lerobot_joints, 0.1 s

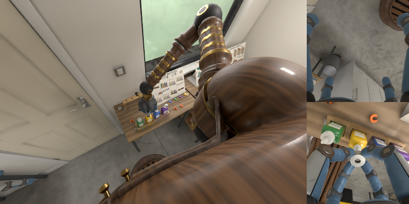R joints 47 106 -133 134 70 -49 -152, 453 -242 1008, 0 0 -100, -50 -87 0, 27, tips 0 -24 179, 23 0 179, 0 23 179, -24 0 178. L joints -74 -66 102 137 81 -115 117, 366 515 1194, 0 0 -100, 0 -100 0, 195, tips 0 110 179, 110 0 179, 0 -110 179, -110 0 179. Torso joints 504. Base. Head -35 55. Camera 94 -40 1737, 47 -33 -82, -57 -82 0
{"right_j1.pos": 47.1, "right_j2.pos": 105.7, "right_j3.pos": -132.9, "right_j4.pos": 133.7, "right_j5.pos": 70.1, "right_j6.pos": -48.5, "right_j7.pos": -152.2, "right_grip.pos": 14, "right_thumb_x.pos": 0.0, "right_thumb_y.pos": -23.6, "right_thumb_z.pos": 178.8, "right_index_x.pos": 23.3, "right_index_y.pos": -0.1, "right_index_z.pos": 178.7, "right_middle_x.pos": 0.1, "right_middle_y.pos": 22.9, "right_middle_z.pos": 179.3, "right_ring_x.pos": -23.6, "right_ring_y.pos": -0.1, "right_ring_z.pos": 178.3, "left_j1.pos": -74.4, "left_j2.pos": -65.9, "left_j3.pos": 101.9, "left_j4.pos": 137.1, "left_j5.pos": 81.2, "left_j6.pos": -115.2, "left_j7.pos": 117.0, "left_grip.pos": 100, "left_thumb_x.pos": 0.0, "left_thumb_y.pos": 109.8, "left_thumb_z.pos": 178.8, "left_index_x.pos": 109.8, "left_index_y.pos": 0.0, "left_index_z.pos": 178.8, "left_middle_x.pos": 0.0, "left_middle_y.pos": -109.8, "left_middle_z.pos": 178.8, "left_ring_x.pos": -109.8, "left_ring_y.pos": 0.0, "left_ring_z.pos": 178.8, "t1.pos": 503.8, "forward.pos": 0.0, "left.pos": 0.0, "turn_left.pos": 0.0, "pan.pos": -34.8, "tilt.pos": 55.2}

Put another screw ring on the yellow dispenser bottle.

{"right_j1.pos": 46.4, "right_j2.pos": 105.5, "right_j3.pos": -134.0, "right_j4.pos": 133.2, "right_j5.pos": 69.1, "right_j6.pos": -47.7, "right_j7.pos": -159.9, "right_grip.pos": 6, "right_thumb_x.pos": 0.0, "right_thumb_y.pos": -15.4, "right_thumb_z.pos": 174.9, "right_index_x.pos": 11.5, "right_index_y.pos": -0.1, "right_index_z.pos": 172.8, "right_middle_x.pos": 0.8, "right_middle_y.pos": 9.6, "right_middle_z.pos": 172.9, "right_ring_x.pos": -13.6, "right_ring_y.pos": 0.6, "right_ring_z.pos": 172.9, "left_j1.pos": -74.4, "left_j2.pos": -65.9, "left_j3.pos": 101.8, "left_j4.pos": 137.0, "left_j5.pos": 81.0, "left_j6.pos": -115.1, "left_j7.pos": 116.9, "left_grip.pos": 100, "left_thumb_x.pos": 0.0, "left_thumb_y.pos": 109.8, "left_thumb_z.pos": 178.8, "left_index_x.pos": 109.8, "left_index_y.pos": 0.0, "left_index_z.pos": 178.8, "left_middle_x.pos": 0.0, "left_middle_y.pos": -109.8, "left_middle_z.pos": 178.8, "left_ring_x.pos": -109.8, "left_ring_y.pos": 0.0, "left_ring_z.pos": 178.8, "t1.pos": 504.9, "forward.pos": 0.1, "left.pos": -0.1, "turn_left.pos": 0.0, "pan.pos": -34.8, "tilt.pos": 55.2}
